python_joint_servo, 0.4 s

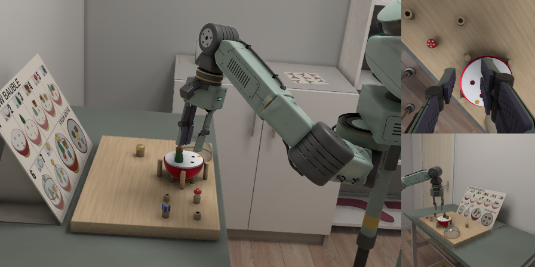R joints -66 110 59 111 -110 -109 72, 639 51 155, 16 10 -98, 81 -58 8, 32. Torso joints 518. Camera 618 1220 671, 0 -92 -39, -100 -4 9
arm.servo_j([-1.144, 1.925, 1.023, 1.935, -1.925, -1.897, 1.265])
arm.gripper.move(0.032)
torso.move(0.518)

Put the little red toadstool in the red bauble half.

arm.servo_j([-1.284, 1.891, 0.983, 2.045, -1.882, -1.844, 1.601])
torso.move(0.517)
